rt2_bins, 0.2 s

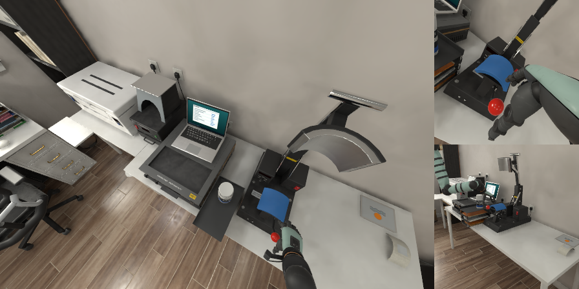R 391 -199 305, 1 0 -100, 100 0 1, 96, tips 15 -12 123, 26 105 124, 5 106 125, -16 106 122, -40 102 103. Base. Head 29 57. Camera 261 34 1045, 47 26 -84, 48 -88 0

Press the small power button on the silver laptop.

0 138 142 136 132 125 128 0 128 128 128 128 128 128 128 128 128 128 128 128 128 128 128 128 128 128 128 128
